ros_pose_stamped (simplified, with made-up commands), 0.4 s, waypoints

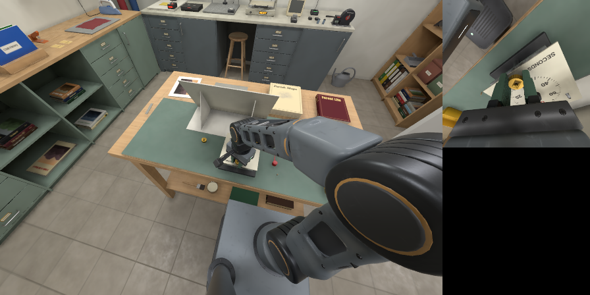R 312 189 100, 1 0 -100, 48 88 0, 25. Camera 9 184 630, 55 14 -83, 25 -97 0
pose: {position: {x: 0.3119, y: 0.1890, z: 0.1002}, orientation: {x: 0.249, y: 0.969, z: -0.001, w: 0.003}}
gripper: {position: 0.0246}

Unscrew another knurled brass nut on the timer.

pose: {position: {x: 0.3119, y: 0.1890, z: 0.1001}, orientation: {x: 0.249, y: 0.968, z: 0.000, w: 0.003}}
gripper: {position: 0.0357}
